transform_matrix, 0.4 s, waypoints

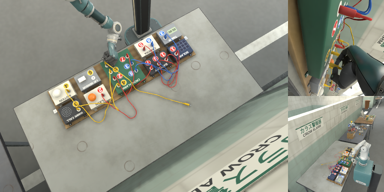R 346 -528 67, 16 -90 -41, 99 16 2, 0, tips 18 35 106, 19 55 108, 6 45 63, -10 43 56, -22 42 51. Base. Camera 869 -568 1187, -20 12 -97, 52 86 0
matrix: -0.050 0.986 0.158 0.346 0.404 0.165 -0.900 -0.528 -0.913 0.019 -0.407 0.067; gripper: 0.000; thumb: 0.018 0.035 0.106; index: 0.019 0.055 0.108; middle: 0.006 0.045 0.063; ring: -0.010 0.043 0.056; little: -0.022 0.042 0.051
base: 0.000 0.000 0.000

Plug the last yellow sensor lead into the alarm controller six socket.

matrix: -0.057 0.986 0.155 0.346 0.427 0.165 -0.889 -0.527 -0.902 0.016 -0.431 0.068; thumb: 0.020 0.043 0.102; index: 0.021 0.047 0.103; middle: 0.006 0.046 0.062
